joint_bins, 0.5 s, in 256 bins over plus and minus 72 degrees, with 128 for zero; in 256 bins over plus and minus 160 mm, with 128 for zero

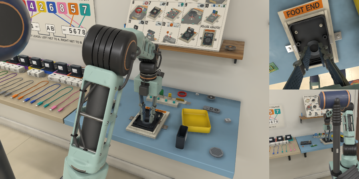R joints 11 15 32 102 -9 65 9, 462 120 43, 0 0 -100, 24 -97 0, 25. Torso joints 142. Base. Camera -148 -317 578, 68 56 -48, 63 -77 -1

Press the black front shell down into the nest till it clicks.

128 127 128 127 129 130 127 46 128 128 128 128
